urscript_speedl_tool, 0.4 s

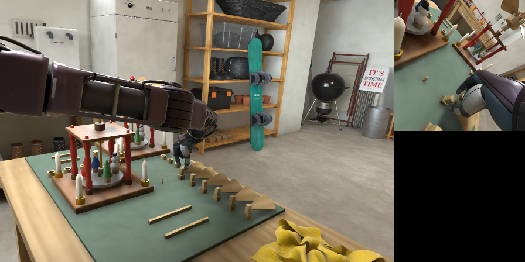R -26 362 897, 8 99 6, -64 0 77, 12, tips 13 22 105, 13 57 106, 5 36 63, -8 34 55, -18 33 50. Base. Camera 422, 1 26 96, 100 -6 0

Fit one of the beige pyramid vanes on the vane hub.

speedl(in_tool([0.002, -0.001, 0.024, -0.01, -0.01, 0.02]), a=5)
rq_move(216)
set_thumb([0.000, 0.000, 0.000])
set_index([0.000, 0.000, 0.000])
set_middle([0.000, 0.000, 0.000])
set_ring([0.000, 0.000, 0.000])
set_little([0.000, 0.000, 0.000])
set_base([0.000, 0.000, 0.000])
